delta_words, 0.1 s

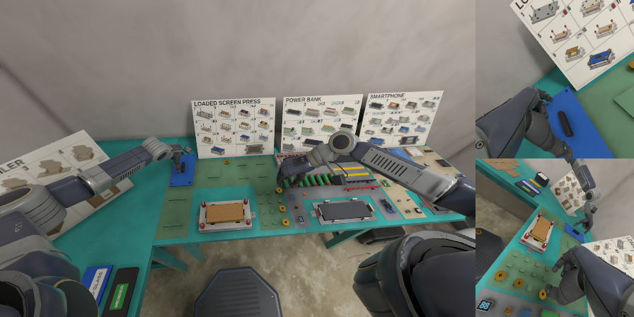R 185 516 319, -1 100 0, -100 -1 9, 16, tips 15 26 124, 15 69 125, 6 44 74, -10 40 66, -21 38 59. L -279 598 495, 0 100 1, 8 1 -100, 68, tips 15 9 124, 15 -104 124, 6 -44 74, -10 -40 66, -21 -39 59. Base. Camera 666, 0 76 65, 100 0 0

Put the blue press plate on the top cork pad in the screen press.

R close 1t500500500i500500500m500500500r500500500l500500500 L right 0 open 4t500503499i500498500m500500500r500500500l499500499 B500500500
